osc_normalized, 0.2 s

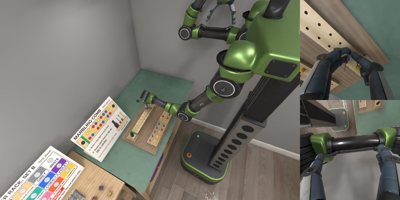R 261 -220 1525, 0 0 -100, 100 0 0, 126, tips 0 -75 146, 12 74 147, -12 74 147. L 632 152 859, 0 0 -100, 72 -70 0, 3, tips 0 10 146, 12 -10 146, -12 -8 147. Base. Camera 77 759 1898, 42 -50 -76, -83 -55 -9

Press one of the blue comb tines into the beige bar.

[0.000, 0.000, 0.000, 0.000, 0.000, 0.000, -1.00, 0.000, 0.000, 0.000, 0.000, 0.000, 0.000, 0.000, 0.000, 0.000, -0.032, -0.002, 0.203, 0.000, 0.000, 0.000, 0.83, 0.000, 0.023, 0.000, 0.000, -0.017, 0.000, 0.000, -0.023, 0.000, 0.000, 0.000, 0.000]
